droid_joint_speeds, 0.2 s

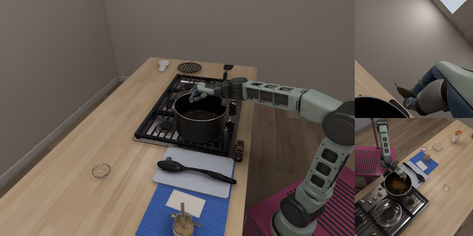R joints 88 -7 10 109 90 36 -100, 509 -588 257, 47 -48 -74, 58 -46 67, 0, tips 13 33 104, 14 42 105, 5 37 58, -8 34 51, -18 34 46. Camera 984 215 823, -36 -72 -59, -89 46 -3

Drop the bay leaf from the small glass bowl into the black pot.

[0.12, -0.02, -0.25, 0.06, -0.50, 0.28, 0.04, 0.99, 0.000, 0.000, 0.000, 0.000, 0.000, 0.000, 0.000, 0.000, 0.000, 0.000, 0.000, 0.000, 0.000, 0.000, 0.000]
